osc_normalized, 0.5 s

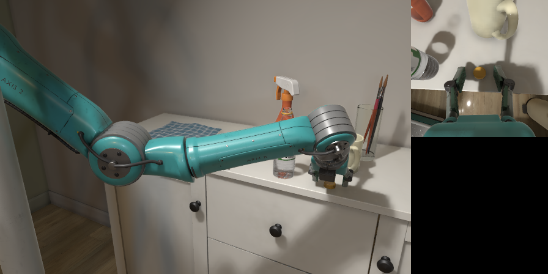R 916 -514 26, 65 18 -74, 26 -96 0, 56. Camera 199 -764 388, 69 64 -33, 67 -74 -3

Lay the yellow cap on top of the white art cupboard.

[-0.243, -0.153, 0.484, -0.002, -0.001, -0.085, -0.16]
